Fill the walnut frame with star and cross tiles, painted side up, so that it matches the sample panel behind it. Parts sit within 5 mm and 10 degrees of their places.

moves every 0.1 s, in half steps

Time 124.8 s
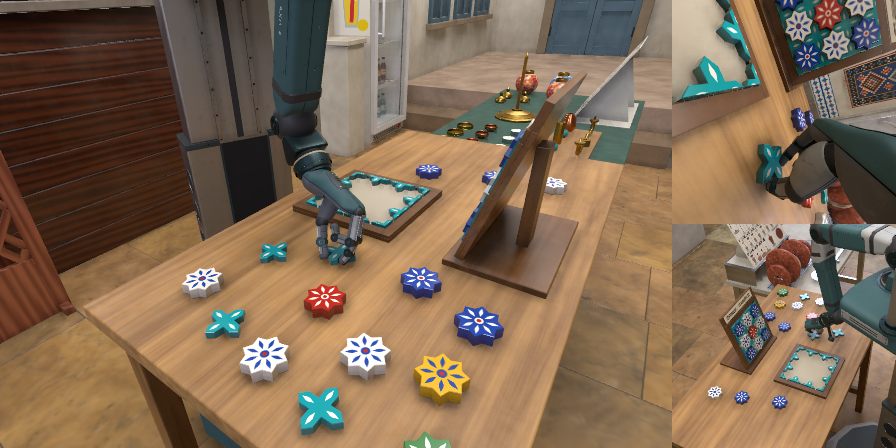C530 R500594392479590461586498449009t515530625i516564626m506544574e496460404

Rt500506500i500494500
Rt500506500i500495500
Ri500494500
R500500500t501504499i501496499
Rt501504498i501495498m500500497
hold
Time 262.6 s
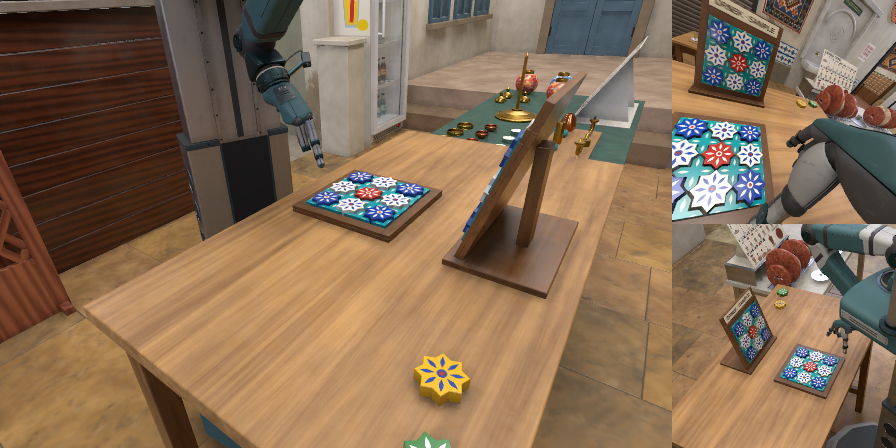C530 R490566441524597508532500405072t515488623i515606624m507544574e505457410

hold
hold
hold
hold
hold
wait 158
done
